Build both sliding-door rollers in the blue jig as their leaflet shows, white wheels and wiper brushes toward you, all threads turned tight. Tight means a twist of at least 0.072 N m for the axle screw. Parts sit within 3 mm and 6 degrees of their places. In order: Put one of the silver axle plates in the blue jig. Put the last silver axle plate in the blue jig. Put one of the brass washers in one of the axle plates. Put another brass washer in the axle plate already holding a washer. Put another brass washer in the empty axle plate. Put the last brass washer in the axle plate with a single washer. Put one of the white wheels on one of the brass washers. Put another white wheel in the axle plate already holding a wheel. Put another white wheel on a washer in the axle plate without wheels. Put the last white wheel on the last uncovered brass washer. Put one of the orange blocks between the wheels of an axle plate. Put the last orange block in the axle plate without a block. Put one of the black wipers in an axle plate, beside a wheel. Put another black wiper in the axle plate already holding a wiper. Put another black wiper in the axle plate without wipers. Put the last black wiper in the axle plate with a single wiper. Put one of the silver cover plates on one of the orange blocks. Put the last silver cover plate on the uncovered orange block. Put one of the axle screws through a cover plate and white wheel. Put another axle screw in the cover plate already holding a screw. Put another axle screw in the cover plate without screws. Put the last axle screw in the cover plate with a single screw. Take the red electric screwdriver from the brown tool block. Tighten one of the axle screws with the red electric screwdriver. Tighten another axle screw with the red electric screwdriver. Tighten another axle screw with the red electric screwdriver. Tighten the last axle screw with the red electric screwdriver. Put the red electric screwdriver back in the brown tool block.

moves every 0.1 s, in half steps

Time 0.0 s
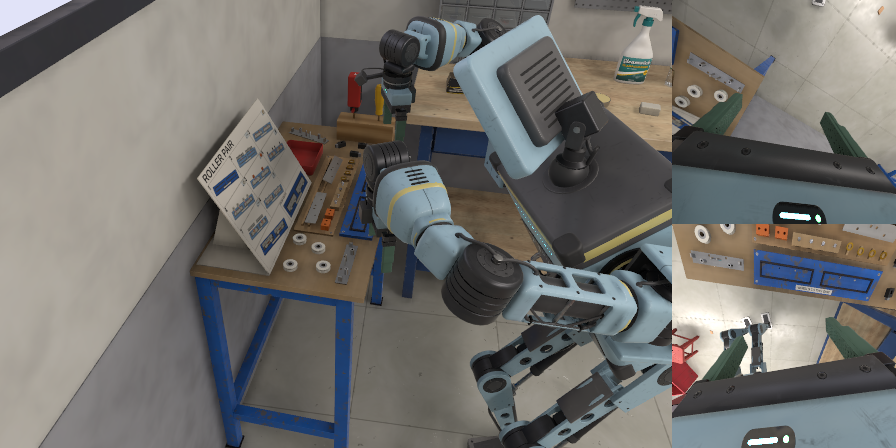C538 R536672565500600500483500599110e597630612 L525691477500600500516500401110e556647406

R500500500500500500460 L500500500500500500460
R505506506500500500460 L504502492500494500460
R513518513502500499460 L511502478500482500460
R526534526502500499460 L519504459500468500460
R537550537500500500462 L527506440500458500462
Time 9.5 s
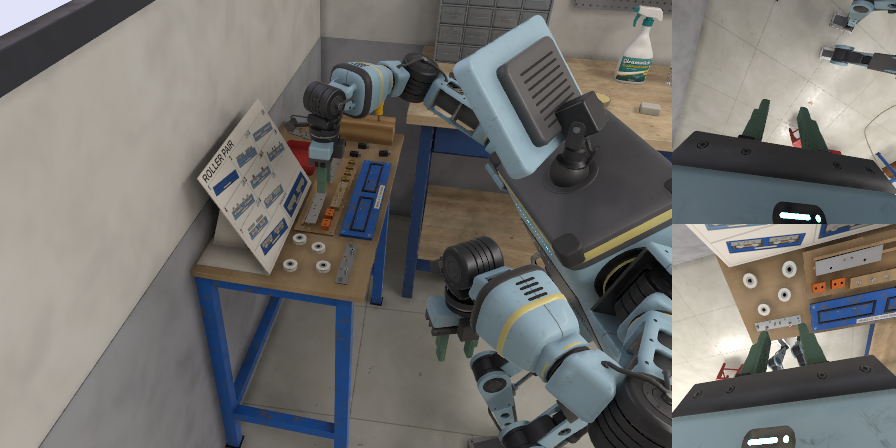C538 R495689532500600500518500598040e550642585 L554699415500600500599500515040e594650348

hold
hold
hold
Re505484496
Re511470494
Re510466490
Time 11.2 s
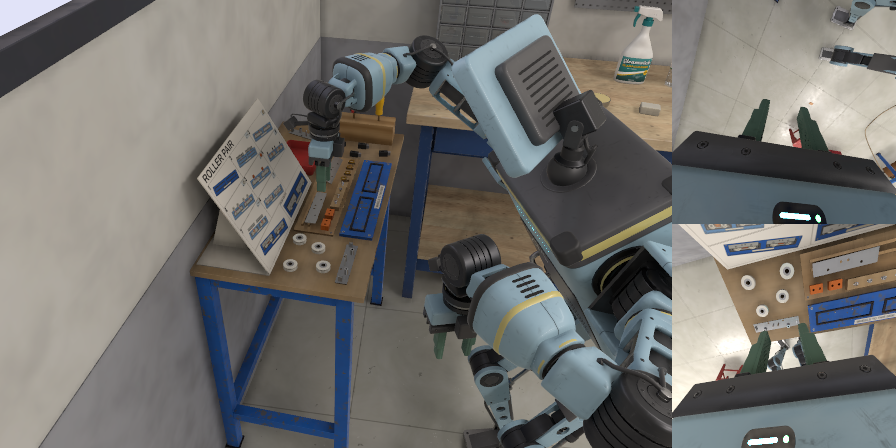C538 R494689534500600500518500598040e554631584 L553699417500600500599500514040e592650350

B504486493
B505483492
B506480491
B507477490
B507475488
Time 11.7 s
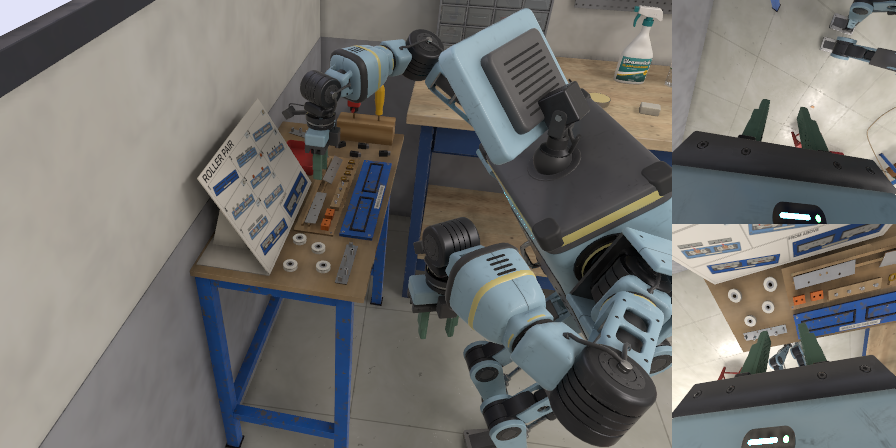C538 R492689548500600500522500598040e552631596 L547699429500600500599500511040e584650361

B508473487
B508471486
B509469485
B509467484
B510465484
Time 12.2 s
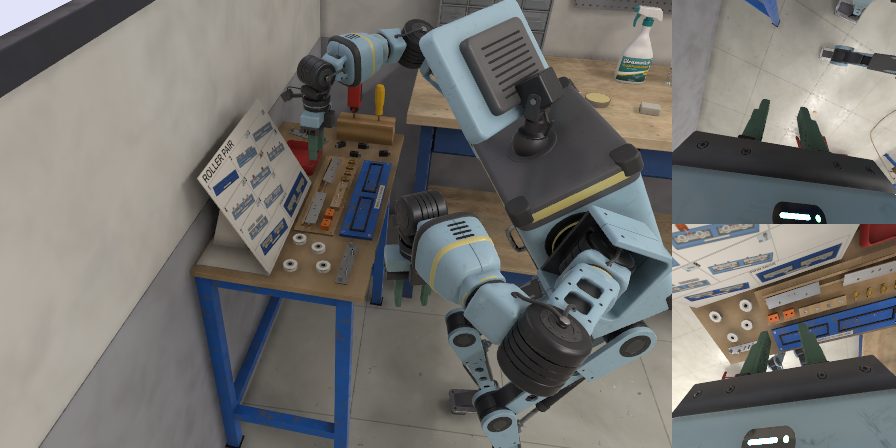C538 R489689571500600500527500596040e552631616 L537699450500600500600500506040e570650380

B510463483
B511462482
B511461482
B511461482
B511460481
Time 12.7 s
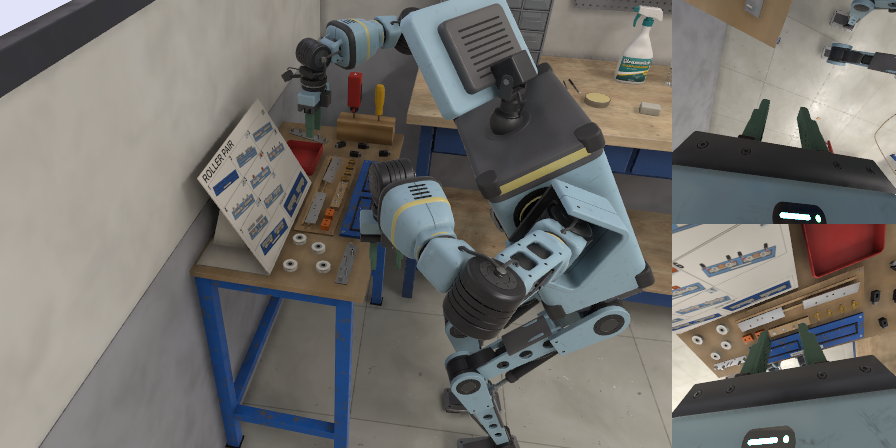C538 R486689601500600500533500594040e552631641 L527699476500600500600500499040e555650404

R500500500 B511460481
L500500500 B511459481
B511460481
B511461481
B511461482
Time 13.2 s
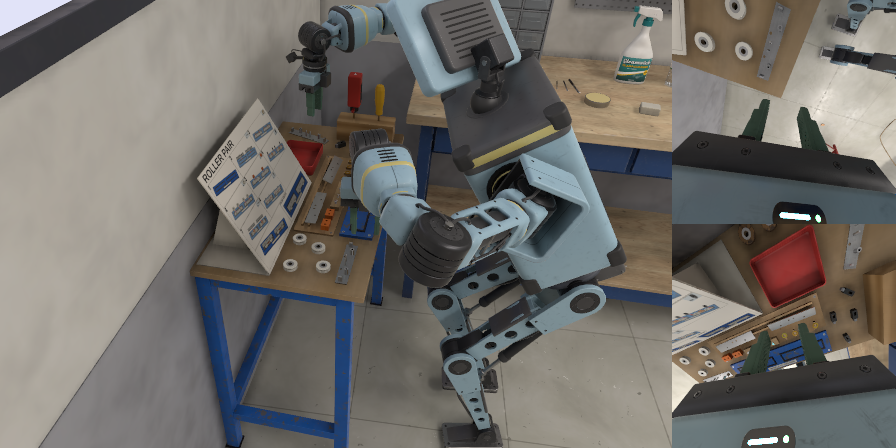C538 R486689630500600500539500592040e555631668 L518699503500600500600500493040e541650431

B510462483
B510463483
B510464483
B510466484
B509468485
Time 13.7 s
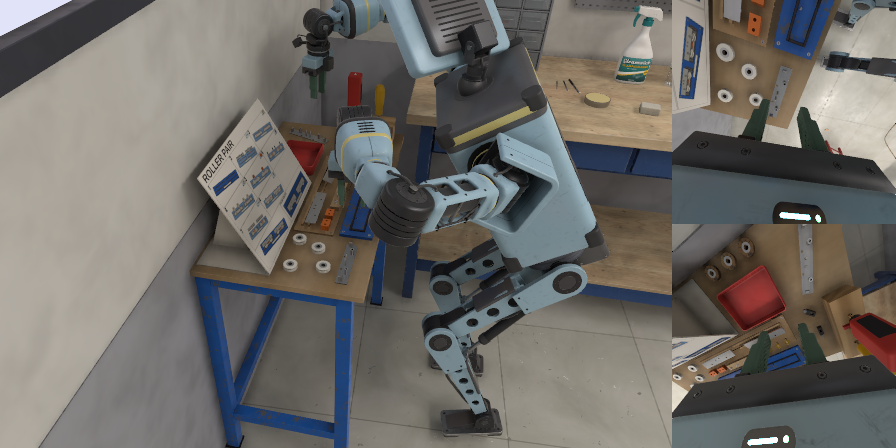C538 R487689661500600500545500589040e559631692 L511699532500600500599500486040e530650457

B508470486
B508472486
B508474487
B507476489
B506479491
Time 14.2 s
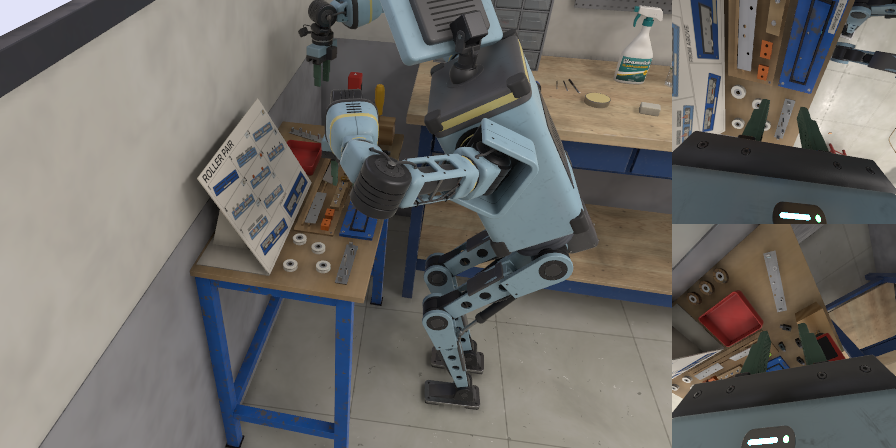C538 R490689683500600500550500587040e562631710 L507699552500600500598500481040e522650476

B505482492
B504485493
B503488494
B503491495
B502494497
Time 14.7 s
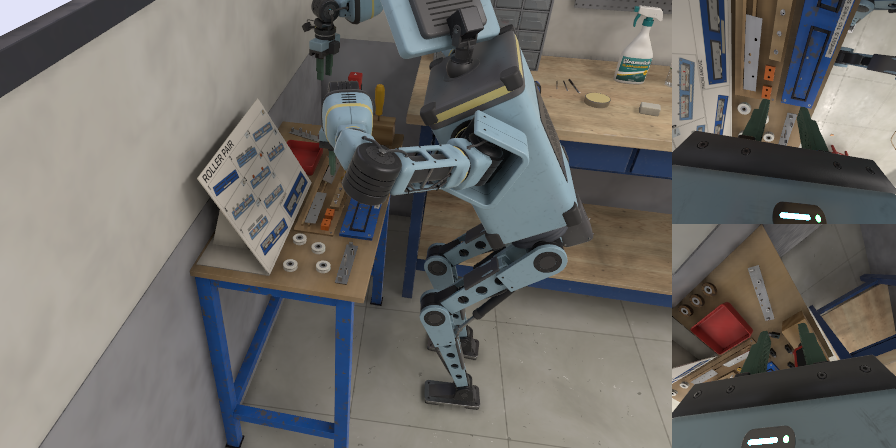C538 R492689693500600500552500586040e565631719 L506699562500600500598500479040e519650487

hold
hold
R500500497500500500480 L502502496500500500480
R495512494498500497500e488514502 L500510484
R488528492497500493500e476532502 L501520469
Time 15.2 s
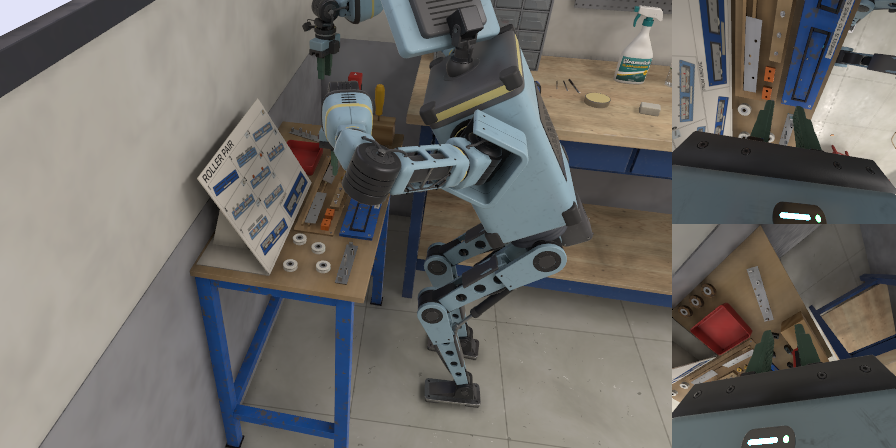C538 R492689694501600499552500585023e564632720 L506699562500600500598500478021e519651486

R480546485495500491500e463546499 L500532446
R474562480495500491500e458548492 L503544426
R467574475495500494500 L504554412
R462582472495500494500 L503558405
R462586472497500493500 L505558404
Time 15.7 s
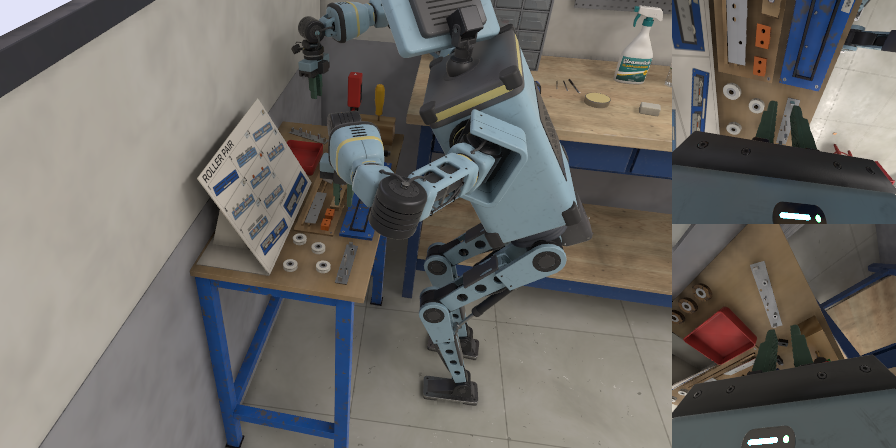C538 R484706688508600495552500585020e552644716 L506711543500600500598500478020e533661470

R462584472497500493500 L505558404
R468574477495500494500 L504554412
R475560482495500494500 L501548425
R483548488494500492500 L502540445
R491536492495498494500 L501534463
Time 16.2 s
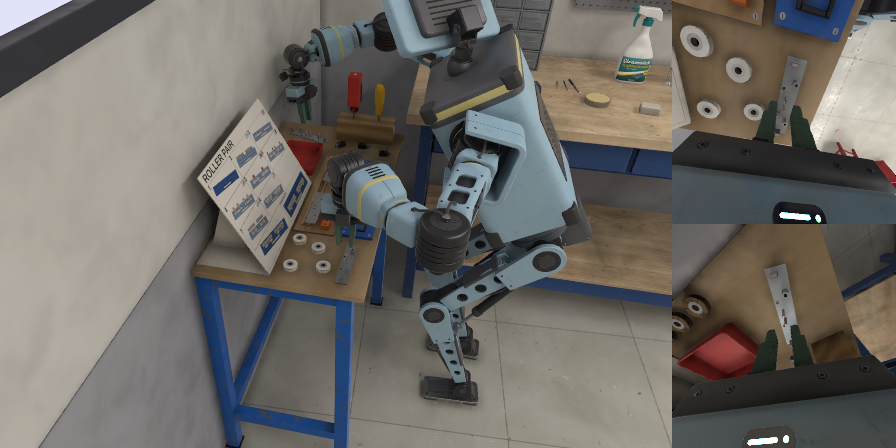C538 R477725682516598490552500585020e541656708 L507725522500600500598500478020e553670459

R496522495498500497500 L501524482
R499512498e494500492 L501516494
R500506500500500500500 L500506497
hold
hold
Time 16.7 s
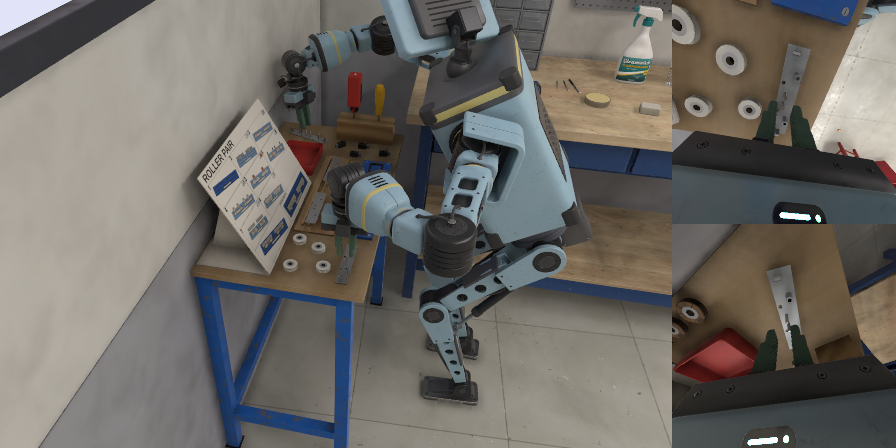C538 R476728681518598489552500586020e540658706 L507729519500600500598500478020e555671458

hold
hold
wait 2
R505506503
R512512506
R509520505
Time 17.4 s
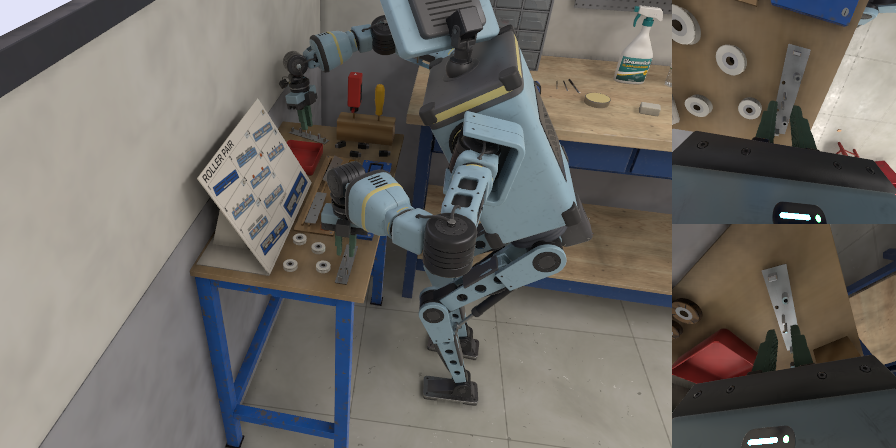C538 R478730682518598489552500586020e541658708 L507729519500600500598500478020e555671458

R504528502499500498500
R500528500
R500524500
R500516500
R500512500
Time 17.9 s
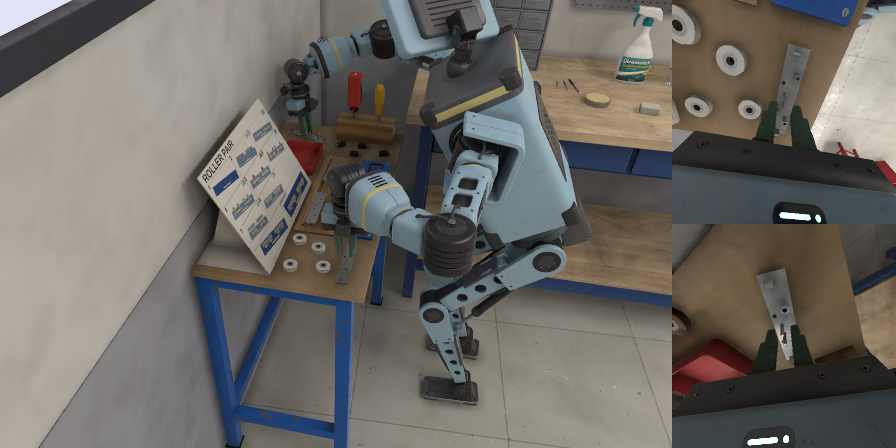C538 R478736682518598489552500586020e540661708 L507729519500600500598500478020e555671458

hold
hold
R500500500500500500480
hold
hold
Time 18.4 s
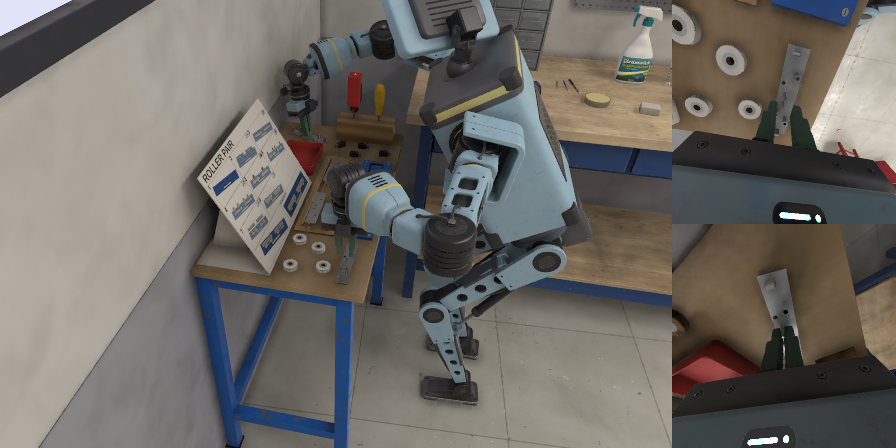C538 R478736682518598489552500586005e540662708 L507729519500600500598500478020e555671458

hold
R500498500
R500486500
R502472499
R505460496
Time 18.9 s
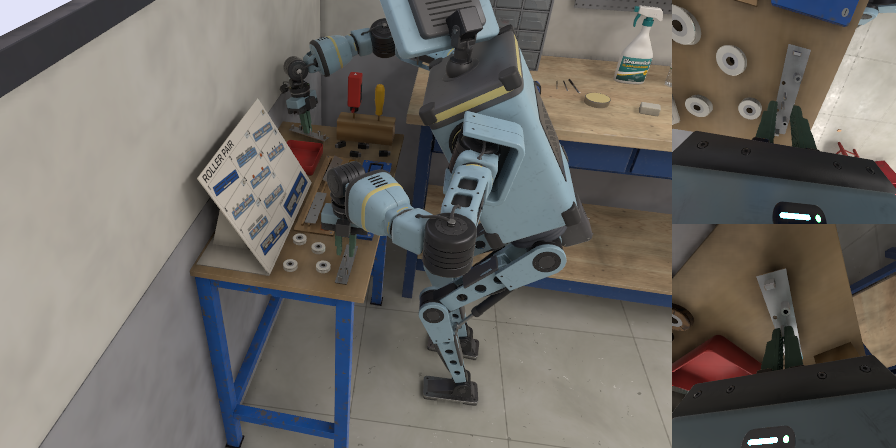C538 R478733682518598489552500586005e540661708 L507729519500600500598500478020e555671458

R507456492
R512460483
R522470473500502500500
R530482458500514500500
R539488446499528498500e518472513
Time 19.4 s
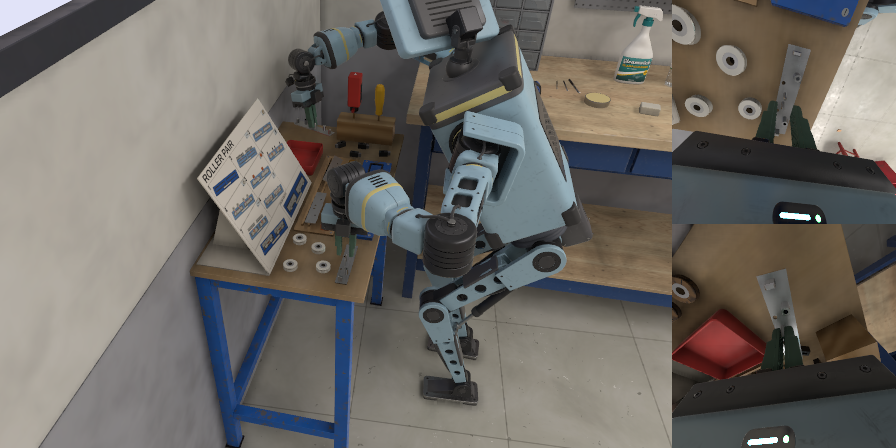C538 R484725675517598488558500582005e544655710 L507729519500600500598500478020e555671458

R547494434499536498500
R554498426499536498500
R558502423499536498500
R557498421499538498500
R557498421499538498500e505472493
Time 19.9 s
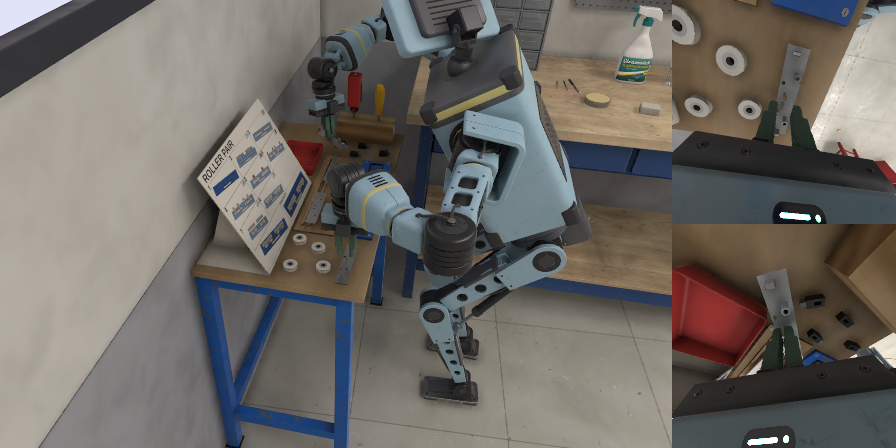C538 R499725655512598483582500557005e548648713 L507729519500600500598500478020e555671458

R556498422499536498500e503466488 L500500500
R557498421500536500500
R558498423500538500500
R557500424499538498500e491484479
R557500424499536498500e486490476
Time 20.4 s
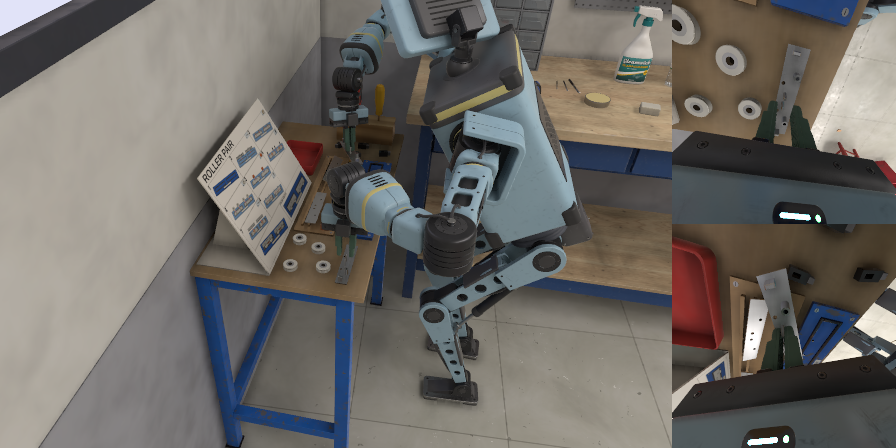C538 R514725635506598480596500527005e547640708 L508729519500600500598500478020e555671458

R557500424499536498500
R554498426499536498500
R548502436499538498500e480488459
R538508449499538498500e481496464
R525516464499536498500e484494467
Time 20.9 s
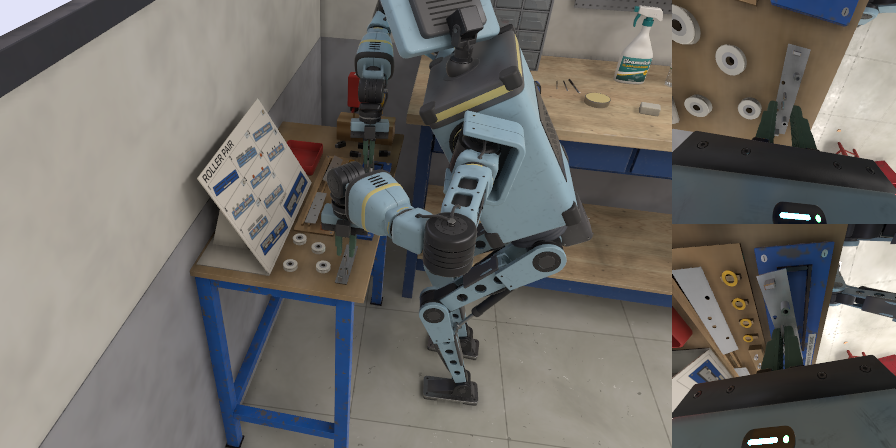C538 R527726618499598479600500493005e542636698 L507729519500600500598500478020e555671458

R518522475499534498500
R510522487500522500500
R503518495
R500512497
R500510500
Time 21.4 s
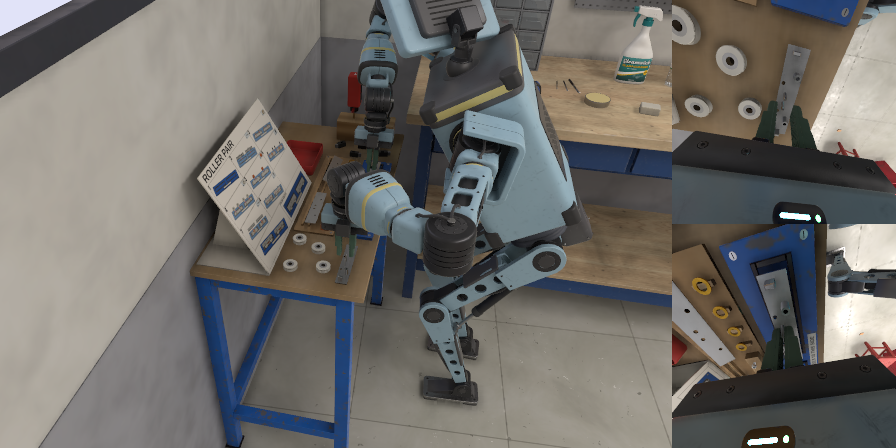C538 R528731615496598480598500480005e539636692 L507729519500600500598500478020e555671458

hold
hold
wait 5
R501500502
R502500503
R504502505
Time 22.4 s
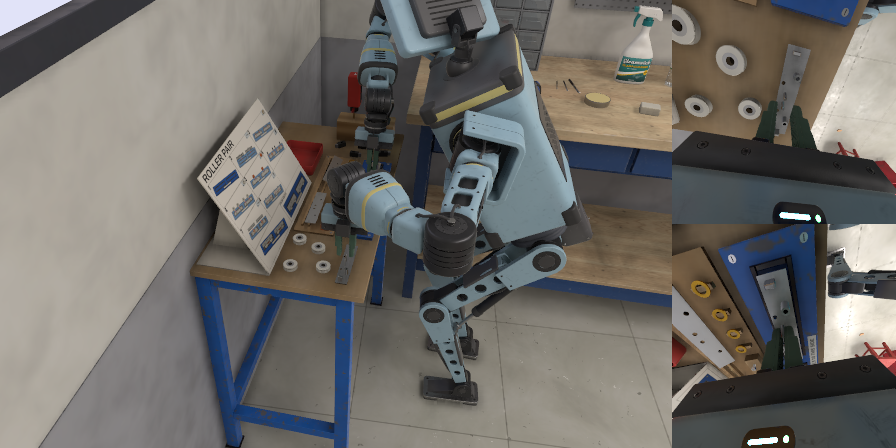C538 R529731616496598480598500480005e539636692 L507729519500600500598500478020e555671458

R502506503
R501508502
R502508499
R502506499
R500506500
